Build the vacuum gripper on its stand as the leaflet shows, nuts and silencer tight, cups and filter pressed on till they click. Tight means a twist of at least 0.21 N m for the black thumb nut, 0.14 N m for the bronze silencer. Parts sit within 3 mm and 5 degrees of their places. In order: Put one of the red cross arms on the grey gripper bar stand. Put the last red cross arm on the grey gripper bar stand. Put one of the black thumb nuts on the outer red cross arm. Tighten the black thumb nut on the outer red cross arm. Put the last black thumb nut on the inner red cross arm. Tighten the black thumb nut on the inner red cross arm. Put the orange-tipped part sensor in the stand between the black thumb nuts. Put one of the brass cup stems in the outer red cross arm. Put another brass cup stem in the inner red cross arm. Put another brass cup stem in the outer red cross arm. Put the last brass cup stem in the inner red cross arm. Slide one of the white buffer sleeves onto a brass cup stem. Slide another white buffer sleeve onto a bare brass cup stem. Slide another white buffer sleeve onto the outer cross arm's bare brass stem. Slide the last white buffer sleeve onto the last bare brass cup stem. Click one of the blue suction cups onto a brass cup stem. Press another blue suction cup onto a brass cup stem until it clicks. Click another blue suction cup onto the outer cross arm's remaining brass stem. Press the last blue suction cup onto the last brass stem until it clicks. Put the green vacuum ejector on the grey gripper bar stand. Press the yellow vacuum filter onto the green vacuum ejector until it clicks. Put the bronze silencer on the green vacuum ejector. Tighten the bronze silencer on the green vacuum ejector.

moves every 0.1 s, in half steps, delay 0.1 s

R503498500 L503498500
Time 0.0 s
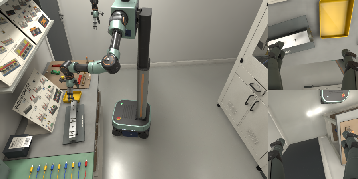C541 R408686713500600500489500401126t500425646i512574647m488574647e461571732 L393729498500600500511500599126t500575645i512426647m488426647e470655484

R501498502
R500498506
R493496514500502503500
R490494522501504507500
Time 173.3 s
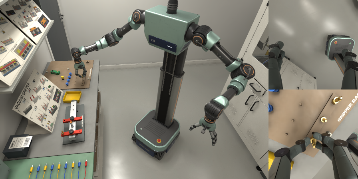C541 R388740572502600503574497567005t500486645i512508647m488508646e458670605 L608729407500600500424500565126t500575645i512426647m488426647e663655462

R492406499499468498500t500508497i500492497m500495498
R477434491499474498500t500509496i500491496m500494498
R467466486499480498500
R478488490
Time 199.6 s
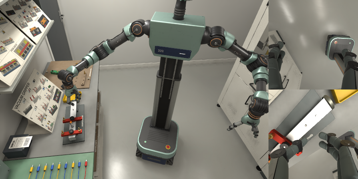C541 R396729487503600503551496586025t500478646i512520647m488521647e444664553 L662729413500600500405500531126t500575645i512426647m488426647e691654483

B465480422
B466480423
B469481429
B471483433
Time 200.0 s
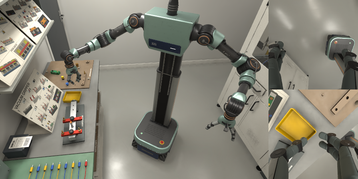C541 R385729552504600502571496571025t500478646i512520647m488521647e447664598 L624729413500600500416500554126t500575645i512426647m488426647e672655475

B474485442
B479487452
B485490463
B490493475
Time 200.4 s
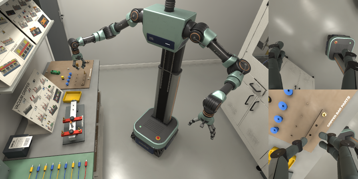C541 R386729591504600501580496559025t500478646i512520647m488521647e455664626 L602729418500600500425500566126t500575645i512426647m488426647e658655472

B496497489
hold
hold
hold
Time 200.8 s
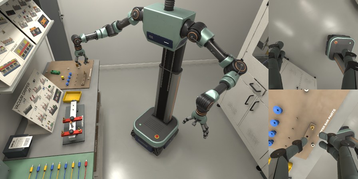C541 R387729596504600501582496558025t500478646i512520647m488521647e456664630 L599729418500600500426500568126t500575645i512426647m488426647e656655471

hold
hold
hold
hold
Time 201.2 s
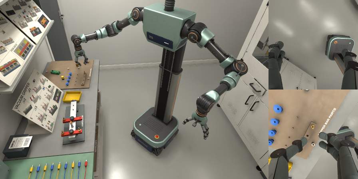C541 R387728596504600502582496558025t500478646i512520647m488521647e456664630 L599729418500600500426500568126t500575645i512426647m488426647e656655471

hold
R501530502
R501560504501502502500
R501576504501504502500
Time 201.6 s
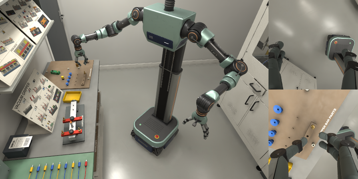C541 R387735596504600502582496557025t500478646i512520647m488521647e457667627 L600729418500600500426500568126t500575645i512426647m488426647e656655471

R498570504
R500542503
hold
hold
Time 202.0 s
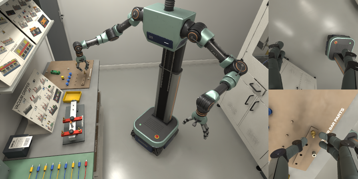C541 R386745596504600502583496556025t500478646i512520647m488521647e458670623 L599729418500600500426500568126t500575645i512426647m488426647e656655471

R503498503
R501502502
R501514502500498500500
R503528503500496500500
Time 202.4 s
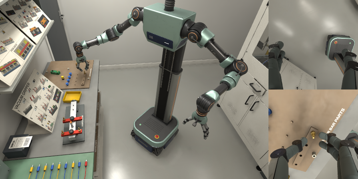C541 R386745596503600502582496556025t500478646i512520647m488521647e458670622 L600729418500600500426500568126t500575645i512426647m488426647e656655471

R501536504
R501534502500498500500t500505500i500495500m500496500
R501526502t500506500i500494500m500495500
R501512502i500494500m500495500
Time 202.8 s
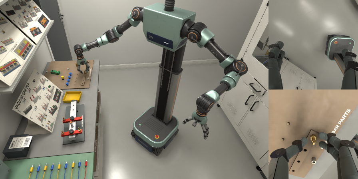C541 R386753597504600502581496558019t500481646i512517647m488518647e457672617 L599729418500600500426500568126t500575645i512426647m488426647e656655471

R501504502t500506500i500494500m500495500
Rt500506500i500494500m500495500
Rt500506500i500494500m500495500
Rt500500499i500494499m500495500
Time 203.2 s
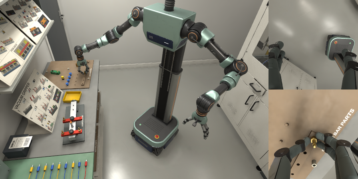C541 R386754597503600502581496558009t500486647i512511647m488513647e457672617 L599729418500600500426500568126t500575645i512426647m488426647e656655471

Ri500498499m500495500
Rt500505498i500498499m500499499
Rt500510497i500496498m500498498
Rt500512496i500495498m500497498
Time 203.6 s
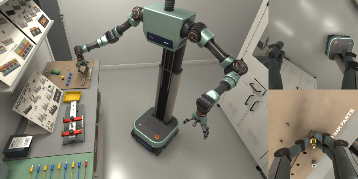C541 R386754597503600502581496558008t500485646i512509647m488510647e457672617 L600729418500600500426500568126t500575645i512426647m488426647e656655471

R504494502t500512496i500494498m500495498
R504468502t500512496i500494498m500494498
R505438503500498500500t500513495i500493498
R503406503500494500500t500509497i500494498
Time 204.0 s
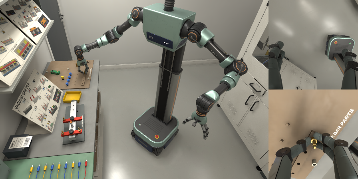C541 R386750597503600502581496558004t500488646i512509647m488511646e458671621 L599729418500600500426500568126t500575645i512426647m488426647e656655471

R500392497500492500500t500507497
R491398474499490498500t500508497m500492497
R481418450499490498500t500509496i500493497
R477452436499492498500t500510496m500491497
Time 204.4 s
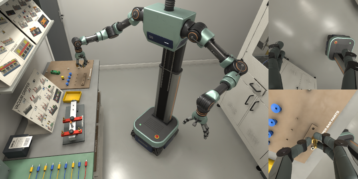C541 R385729593503600502577496563004t500488646i512509647m488512647e455666624 L600729418500600500426500568126t500575645i512426647m488426647e656655471

R477480436502494499500t500507497i500495498m500494497
R488496458
hold
hold
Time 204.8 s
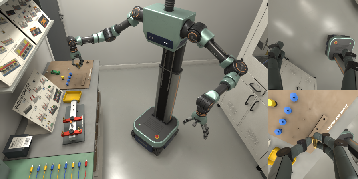C541 R381726582504600503575495566004t500488646i512509647m488511646e452667613 L599729417500600500426500568126t500575645i512426647m488426647e656655471

hold
hold
R500498500
B501501503
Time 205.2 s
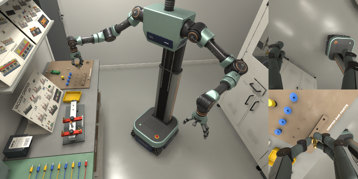C541 R381725583503600503575495566004t500488646i512509647m488512646e452667613 L600729418500600500426500568126t500575645i512426647m488426647e656655471

B504504513
B508507527
B513511541
B516515553
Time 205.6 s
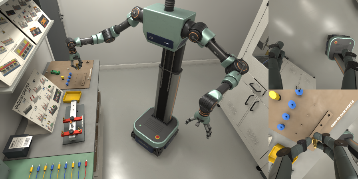C541 R381726570503600503571496570004t500488646i512509647m488512646e449667600 L608728417500600500423500563126t500575645i512426647m488426647e663655474

B518518562
B520520570
B522521573
B522521574
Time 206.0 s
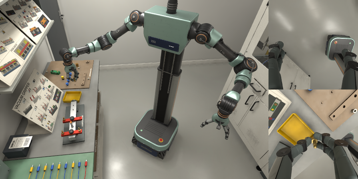C541 R385726522503600504557495582004t500488646i512509647m488511646e447667564 L637729415500600500412500548126t500575645i512426647m488426647e682655482

B521521574
B519519567
B518517561
B514513549
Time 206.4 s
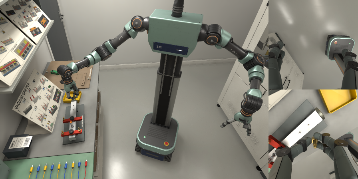C541 R401725472502600505538495592004t500488646i512509647m488511646e452667527 L670729420500600500404500528126t500575645i512426647m488426647e699654495

B510510537
B507506523
B503502509
hold
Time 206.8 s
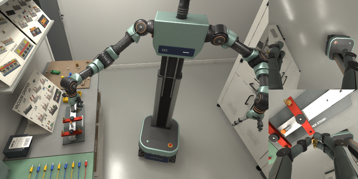C541 R412725450501600505529495595004t500488646i512509647m488511646e456667514 L684729425500600500402500519126t500575645i512426647m488426647e705654501

hold
hold
hold
hold
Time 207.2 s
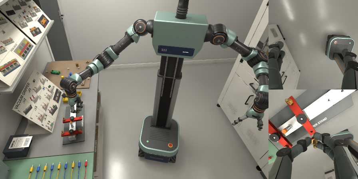C541 R411725451501600504529495595004t500488646i512509647m488511646e456667514 L683729425500600500402500519126t500575645i512426647m488426647e704655501

hold
hold
hold
hold
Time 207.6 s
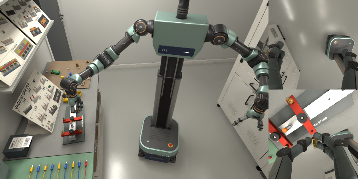C541 R412725451501600505529495595004t500488646i512509647m488511646e456667514 L684729425500600500402500519126t500575645i512426647m488426647e704655501

R500520500
R500542497500500503500
R500552497
R499548498
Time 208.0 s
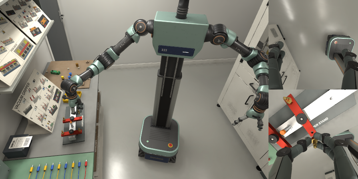C541 R411733450500600505530496595004t500488646i512509647m488511646e458668512 L684729425500600500402500519126t500575645i512426647m488426647e704655500

R500530500
hold
hold
hold
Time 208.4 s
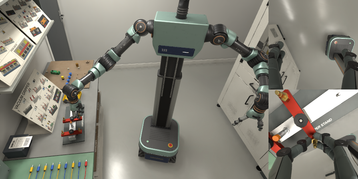C541 R411737450500600504530496595004t500488646i512509647m488511646e459669511 L684729425500600500402500519126t500575645i512426647m488426647e704655500

hold
hold
R498498501498500501500
R498500501
R501502502
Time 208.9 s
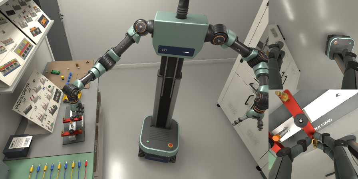C541 R411737450499600504530496595004t500488646i512509647m488511646e459669511 L684729425500600500402500519126t500575645i512426647m488426647e704655500

R501504502
R501504502
R501502502
R500506503
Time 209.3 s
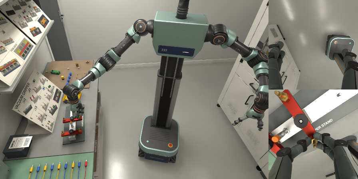C541 R411738450499600504530496595004t500488646i512509647m488511646e459669511 L684729425500600500402500519126t500575645i512426647m488426647e704655501

R500508503
R501508502
R501508502
hold
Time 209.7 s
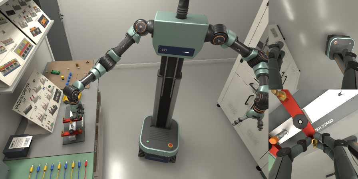C541 R411740450499600504530496595004t500488646i512509647m488511646e460670510 L684729425500600500402500519126t500575645i512426647m488426647e704655501

R500498503
hold
hold
hold
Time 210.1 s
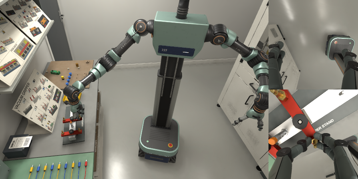C541 R411740450499600504530496595004t500488646i512509647m488512646e460670510 L684729425500600500402500519126t500575645i512426647m488426647e704655501

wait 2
Rt500506498m500494498
Rt500503499i500497499m500497499
Rt500499500i500501500m500501500
Rt500498500i500502500m500502500
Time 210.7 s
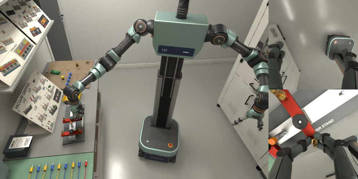C541 R411740450499600504530496595005t500488646i512509647m488512646e460670510 L684729425500600500402500519126t500575645i512426647m488426647e704655501

Rt500497500i500503500m500503500
Rt500496500i500504500m500504500
Rt500492500i500510500m500508500
R501498502t500494500
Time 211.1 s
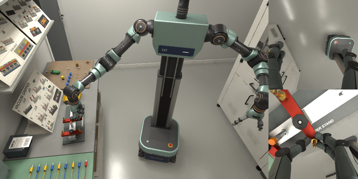C541 R411740450499600504530496595015t500483646i512514647m488517646e460670510 L684729425500600500402500519126t500575645i512426647m488426647e704655500

Ri500506500m500504501
Rm500500501
Rm500499500
R501478502500498500500
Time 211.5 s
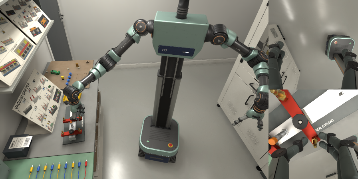C541 R411740450500600504529496596023t500479646i512519647m488520647e460670510 L684729425500600500402500519126t500575645i512426647m488426647e704655500

R501446502500496500500
R502436514502476499500
R505448530503446497500
R508472543503428497500
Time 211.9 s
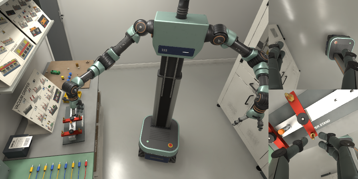C541 R412729452499600505510495599023t500479646i512519647m488520646e456668516 L684729425500600500402500519126t500575645i512426647m488426647e704655500

R510488549503426497500
R510498539503446497500
R504498520502474499500
R501498504
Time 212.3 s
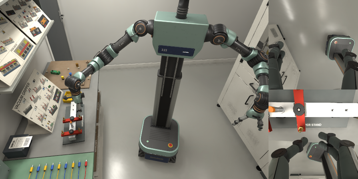C541 R413728460498600506471493595023t500479646i512519647m488520646e454668526 L684729425500600500402500519126t500575645i512426647m488426647e704655501

hold
hold
B499500496
B495499485
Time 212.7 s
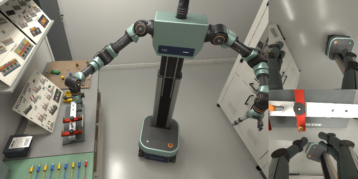C541 R413728461498600506472493596023t500479646i512519647m488520646e454668526 L683729424500600500402500520126t500575645i512426647m488426647e704655500

B489498470
B484497457
B480496445
B478495436
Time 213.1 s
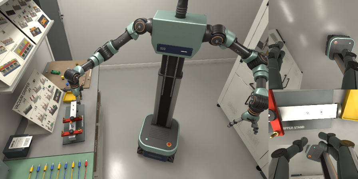C541 R405728487499600507483493598023t500479646i512519647m488520646e453668548 L669729419500600500405500531126t500575645i512426647m488426647e699654492

B475495429
B474495426
B475496428
B476496430
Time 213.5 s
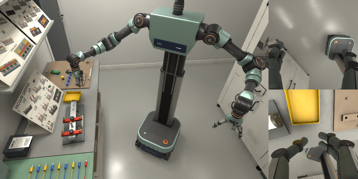C541 R397728536500600506504494600023t500479646i512519647m488520646e457668585 L641729414500600500414500550126t500575645i512426647m488426647e685655478

B478496437
B482496447
B487497461
B491498475
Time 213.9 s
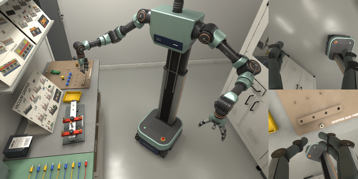C541 R399728574501600506520494598023t500479646i512519647m488520646e466668611 L620729414500600500423500564126t500575645i512426647m488426647e674655470

B496500489
hold
hold
hold
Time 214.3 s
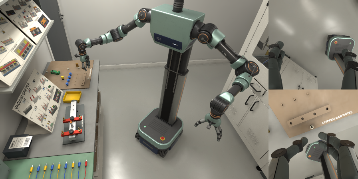C541 R400728577501600507522493597023t500479646i512519647m488520646e467668614 L618729413500600500424500565126t500575645i512426647m488426647e672655469

hold
hold
hold
hold
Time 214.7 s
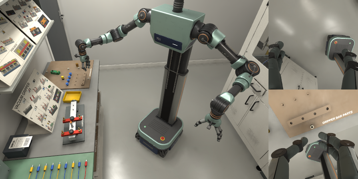C541 R400728578501600506522493597023t500479646i512519647m488520646e467668615 L618729414500600500424500565126t500575645i512426647m488426647e673655469

hold
R501520502
R501546502
R500570503
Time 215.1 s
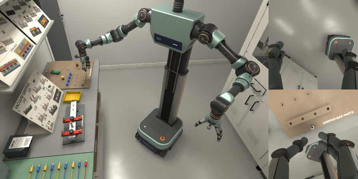C541 R400735577501600506522493597023t500479646i512519647m488520646e468669613 L618729414500600500424500565126t500575645i512426647m488426647e673655469

R498582501
R500576500
R500558500
R501530502
